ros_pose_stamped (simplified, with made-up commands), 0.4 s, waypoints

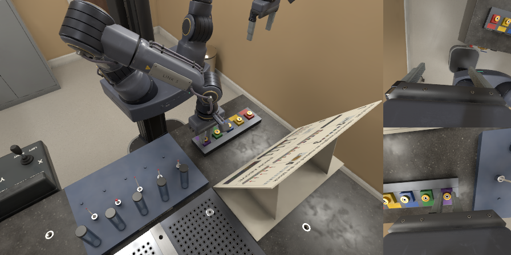R 444 -115 50, 0 0 -100, -12 -99 0, 20. L 311 301 239, 0 0 -100, 0 -100 0, 110. Base. Camera 762 -464 664, -48 43 -77, 67 74 0
right_pose: {position: {x: 0.4438, y: -0.1148, z: 0.0495}, orientation: {x: -0.998, y: 0.059, z: 0.001, w: 0.001}}
right_gripper: {position: 0.0196}
left_pose: {position: {x: 0.3108, y: 0.3011, z: 0.2391}, orientation: {x: -1.000, y: 0.000, z: 0.001, w: 0.000}}
left_gripper: {position: 0.1100}
base: {forward: 0.0000, left: 0.0000, turn_left: 0.000}

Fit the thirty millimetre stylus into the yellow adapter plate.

right_pose: {position: {x: 0.4432, y: -0.1162, z: 0.0591}, orientation: {x: -0.998, y: 0.060, z: 0.000, w: 0.001}}
right_gripper: {position: 0.0338}
left_pose: {position: {x: 0.3107, y: 0.3010, z: 0.2392}, orientation: {x: -1.000, y: 0.000, z: 0.000, w: 0.000}}
